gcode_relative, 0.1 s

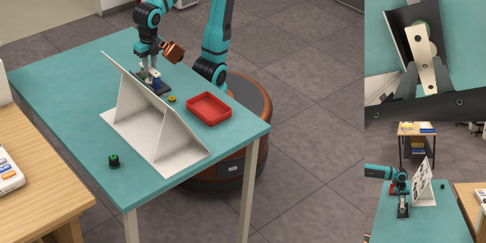R 456 -76 883, 0 0 -100, -91 42 0, 25. Base. Camera 1880 824 2012, -68 -36 -64, -47 89 -1

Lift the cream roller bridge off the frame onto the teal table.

G91 G1 X-7.0 Y3.5 Z8.2 A0.0 B0.0 C0.0 S15.7
